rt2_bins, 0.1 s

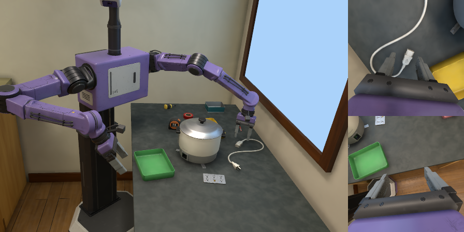R 476 -295 176, 38 42 -82, 74 -68 0, 94. L 591 436 67, 3 -13 -99, -95 -31 1, 56. Base. Camera 1248 -929 877, -58 69 -44, 74 67 8

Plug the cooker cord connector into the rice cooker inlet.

0 128 128 128 128 128 128 0 128 129 130 115 124 128 104 128 128 128
